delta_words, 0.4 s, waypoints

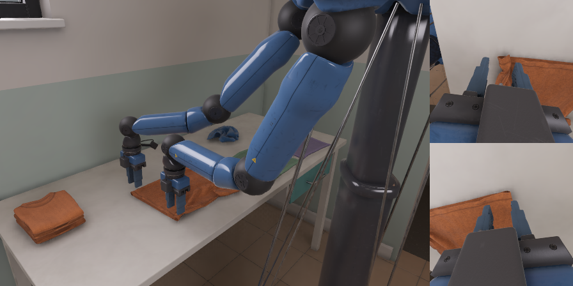R -293 620 1040, 0 100 -1, -73 0 68, 33. L -119 620 879, -1 100 -1, -72 0 69, 42. Base. Camera 1484, 1 40 92, 100 -2 0

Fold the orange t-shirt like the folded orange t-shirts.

R left 7 down 40 away 7 tipaway 1 L right 3 down 45 away 12 ccw 2 open 1 B500500500
